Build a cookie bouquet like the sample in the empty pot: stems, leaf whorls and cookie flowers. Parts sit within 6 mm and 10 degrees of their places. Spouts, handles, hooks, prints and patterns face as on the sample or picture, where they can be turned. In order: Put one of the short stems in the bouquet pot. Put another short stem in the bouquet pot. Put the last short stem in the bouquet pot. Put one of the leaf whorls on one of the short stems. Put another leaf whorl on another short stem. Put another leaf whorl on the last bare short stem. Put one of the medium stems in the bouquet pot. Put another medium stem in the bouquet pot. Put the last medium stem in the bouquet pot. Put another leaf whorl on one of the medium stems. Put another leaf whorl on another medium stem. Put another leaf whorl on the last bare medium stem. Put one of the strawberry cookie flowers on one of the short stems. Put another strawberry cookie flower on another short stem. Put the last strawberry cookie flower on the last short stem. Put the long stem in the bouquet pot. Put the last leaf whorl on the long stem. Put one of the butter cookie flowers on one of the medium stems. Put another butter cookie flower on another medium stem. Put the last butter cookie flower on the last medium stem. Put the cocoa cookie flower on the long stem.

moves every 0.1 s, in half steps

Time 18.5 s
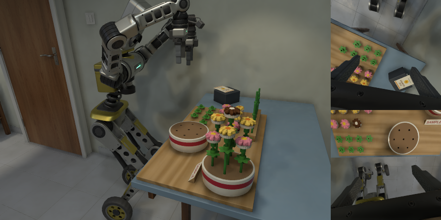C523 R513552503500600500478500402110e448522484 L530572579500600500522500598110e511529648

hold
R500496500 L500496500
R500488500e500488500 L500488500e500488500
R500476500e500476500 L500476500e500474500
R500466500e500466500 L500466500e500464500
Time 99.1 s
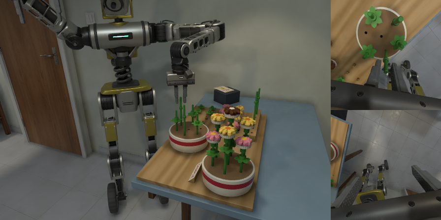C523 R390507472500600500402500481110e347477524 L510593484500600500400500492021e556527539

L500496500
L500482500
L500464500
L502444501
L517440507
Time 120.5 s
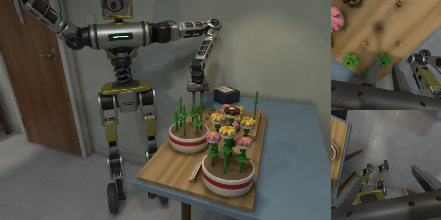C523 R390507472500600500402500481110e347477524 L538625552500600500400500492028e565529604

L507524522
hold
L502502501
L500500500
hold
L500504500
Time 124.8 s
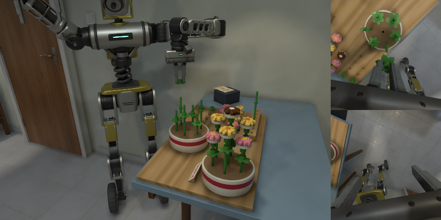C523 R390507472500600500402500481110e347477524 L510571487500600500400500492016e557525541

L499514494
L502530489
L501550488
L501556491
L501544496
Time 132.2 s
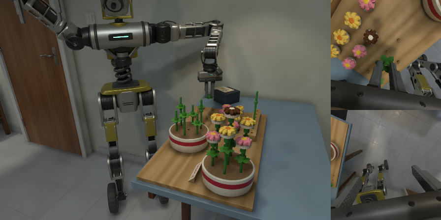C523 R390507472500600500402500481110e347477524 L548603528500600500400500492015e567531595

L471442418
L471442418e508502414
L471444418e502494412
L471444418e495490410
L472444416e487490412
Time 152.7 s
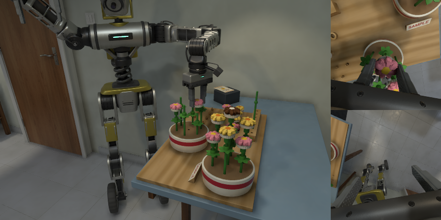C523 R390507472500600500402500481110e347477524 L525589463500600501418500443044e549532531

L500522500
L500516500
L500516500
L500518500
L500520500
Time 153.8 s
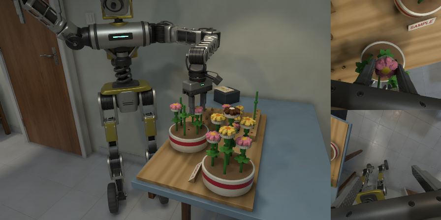C523 R389507472500600500402500481110e347477524 L525595463500600500418500443044e549535531

hold
L500502500
L500496500
L500484500
L500470500
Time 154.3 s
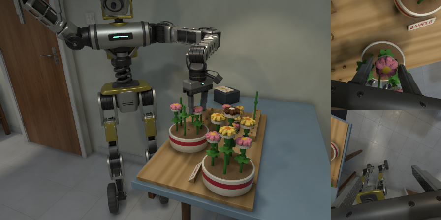C523 R390507472500600500402500481110e347477524 L525594463500600500418500443055e549535531

L502446501
L504430508500498500500
L516442530500496500500
L531466555500494500500e539480550
L545490573500492500500
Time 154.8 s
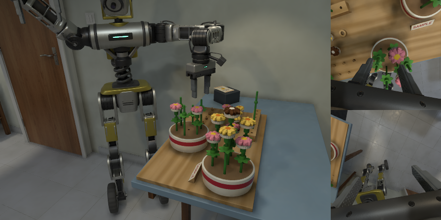C523 R390507472500600500402500481110e347477524 L530580471500600499420500440055e554529537

L550510584502492501500
L550524587502490501500
L550530584500488500500
L550534584500488500500
L550536584502488501500
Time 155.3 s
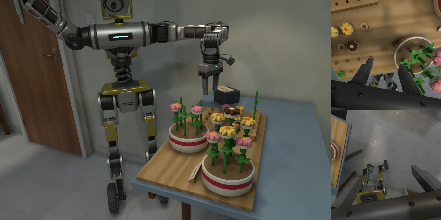C523 R390507472500600500402500481110e347477524 L544588495500600499427499432055e566531562

L548538583503488499500
L547540580501488498500
L547542580500488500500
L549544581500488500500
L547544580500486500500
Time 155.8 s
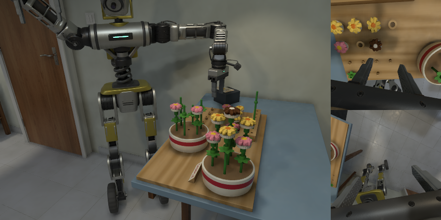C523 R390507472500600500402500481110e347477524 L558599518500600500435500424055e568532586

L546544579500486500500
L546546579502488501500
L547548577500490500500
L547550577500490500500e485490558
L545550576500490500500e485494548
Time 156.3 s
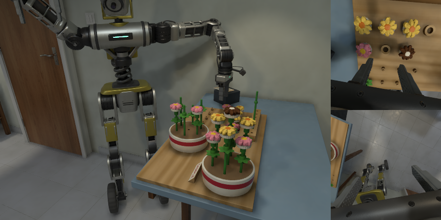C523 R390507472500600500402500481110e347477524 L570613540500600500444500417055e564529604

L543548572500492500500e487494534
L539546565501494498500e489494527
L526536547501496498500
L515524524500496500500
L506512509
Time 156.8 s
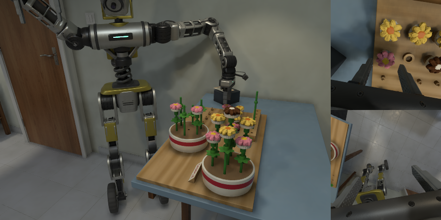C523 R390507472500600500402500481110e347477524 L578623553500600500449500414055e562528611

L501504503
hold
L500500500
L500502500500500500503
L499508497
L498518496
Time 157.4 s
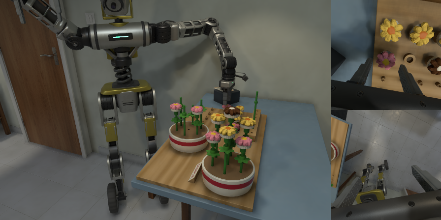C523 R390507472500600500402500481110e347477524 L578624552500600500449500414058e562528610

L499530497
L500538500
L500532500
L500522500
L500510500
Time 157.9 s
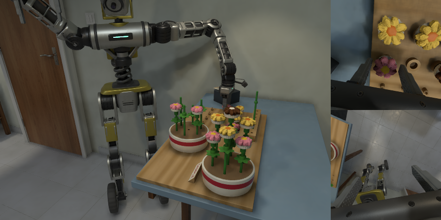C523 R390507472500600500402500481110e347477524 L578632552500600500449500414058e564529605

hold
hold
L500500500500500500496
hold
L500500500500500500496
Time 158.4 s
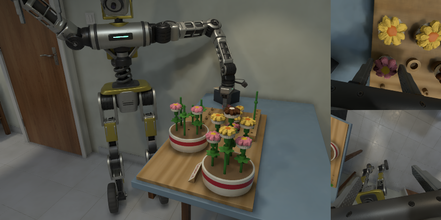C523 R390507472500600500402500481110e347477524 L578632552500600500449500414050e564529605

hold
L500500500500500500496
hold
L500500500500500500496
hold
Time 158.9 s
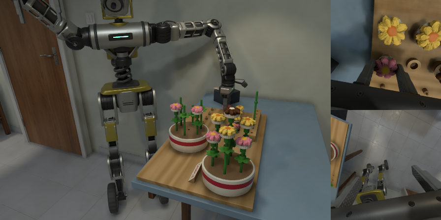C523 R390507472500600500402500481110e347477524 L578632552500600500449500414045e564529605

hold
hold
L500492500500500500496
L500480500
L496462495
L491444489
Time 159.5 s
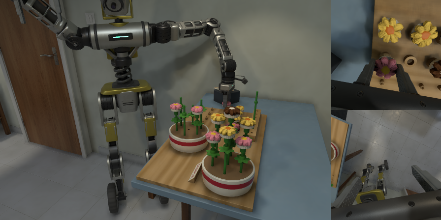C523 R390507472500600500402500481110e347477524 L577626552500600500449500414044e563528607

L477438473
L460442452
L448446438
L442450432
L440452431
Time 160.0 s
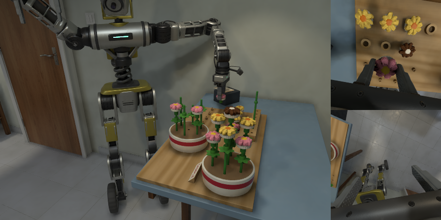C523 R390507472500600500402500481110e347477524 L565610537500600500449500414044e564528605

L440452431
L442452429
L442454429
L442456429
L440456428
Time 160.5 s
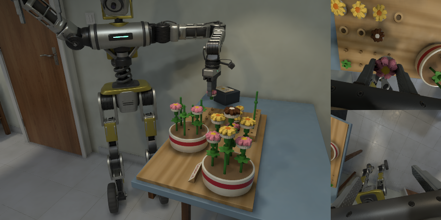C523 R390507472500600500402500481110e347477524 L548597517500600500449500414044e568532588

L440456428e504500416
L440456428e497494411
L440458428e491494410
L439460430e485494408
L440462431e479492413
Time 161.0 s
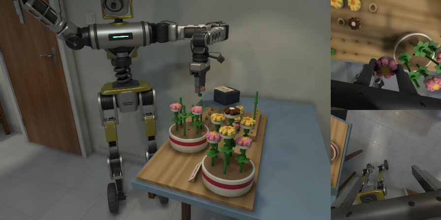C523 R390507472500600500402500481110e347477524 L531585497500600500449500414044e566531563

L444464433e472492416
L453474444e474490434
L470490463
L485498480
hold
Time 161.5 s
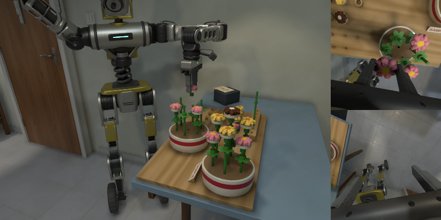C523 R390507472500600500402500481110e347477524 L522581486500600500449500414044e560529547

hold
hold
L504512498
L506524494
L506536494
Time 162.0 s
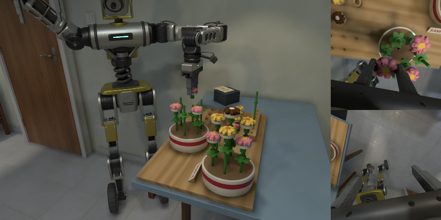C523 R390507472500600500402500481110e347477524 L523584485500600500449500414044e560530547

L504540498
L503532499
L502522501
L500516500
L500516500
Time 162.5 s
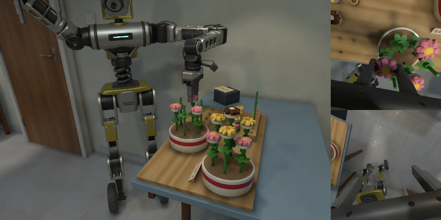C523 R390507472500600500402500481110e347477524 L523591485500600500449500414044e560533547

L500518500
L500520500
L500522500
L500520500
L499514502
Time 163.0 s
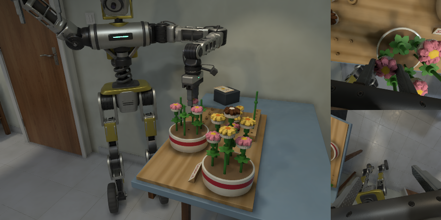C523 R389507472500600500402500481110e347477524 L523595485500600500449500414044e560535547

hold
hold
L502508501
L502508501500500500511
L502506501
L500502500
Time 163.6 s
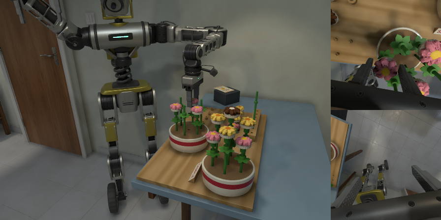C523 R390507472500600500402500481110e347477524 L523596485500600500449500414055e560535547

hold
L500494500
L500486500
L500472500
L502452501
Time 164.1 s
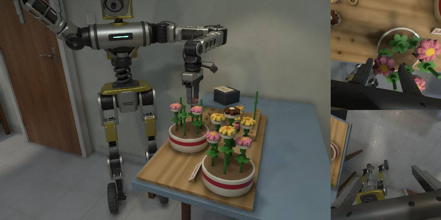C523 R390507472500600500402500481110e347477524 L523591485500600500449500414055e560534547

L512440501
L542450502
L573470503
L590482505
L599488504
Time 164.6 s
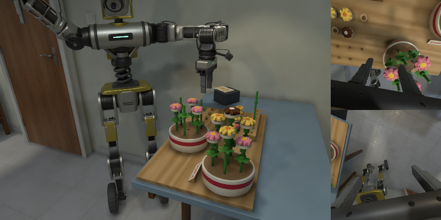C523 R390507472500600500402500481110e347477524 L540581486500600500449499414055e563530554

L601490503e508492527
L602492506e507488522
L602494506
L603496504501500498500
L603498504
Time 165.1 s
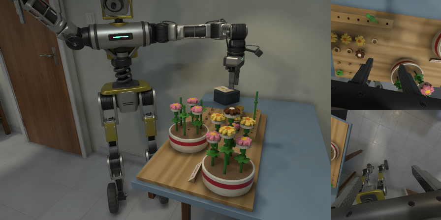C523 R390507472500600500402500481110e347477524 L569579487500600500449500414055e565529559

L600502505
L596504504
L587508503
L562510501
L536512500
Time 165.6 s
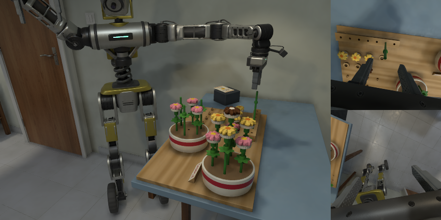C523 R390507472500600500402500481110e347477524 L591581489500600500449500414055e564529555

L514508500
L503502499
hold
hold
L500510500500500500466
L500522500
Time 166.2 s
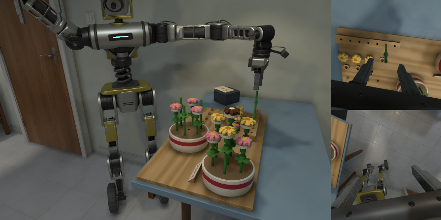C523 R390507472500600500402500481110e347477524 L592582489500600500449500414038e564530555

L500536500
L500542500
L501536498
L500526500
hold
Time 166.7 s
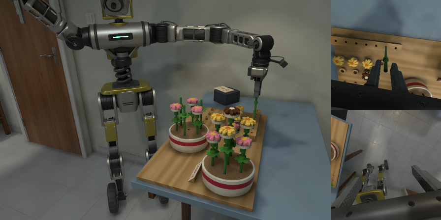C523 R390507472500600500402500481110e347477524 L592592488500600500449500414021e563533554

L500502500
hold
hold
L500500500500500500485
hold
hold
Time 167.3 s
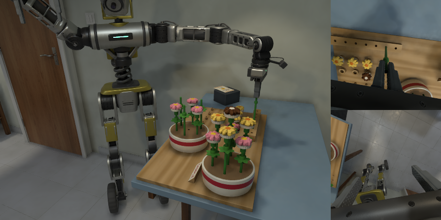C523 R390507472500600500402500481110e347477524 L592592488500600500449500414007e563533554

L500500500500500500497
L500494500
L500482500
L500466500
L500452500
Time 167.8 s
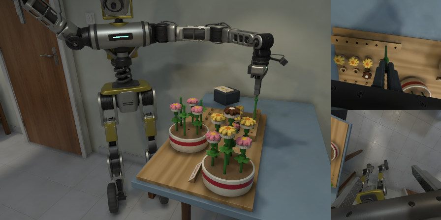C523 R390507472500600500402500481110e347477524 L592588488500600500449500414006e564532555

L492442497
L477432494
L458426491
L440426489
L430428486
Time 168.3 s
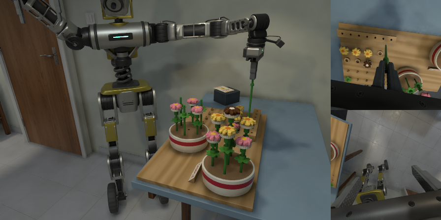C523 R390507472500600500402500481110e347477524 L583569487500600500449500414006e564526555

L425430486
L424434485e492472487
L422436484
L419438484
L417442483e482468476
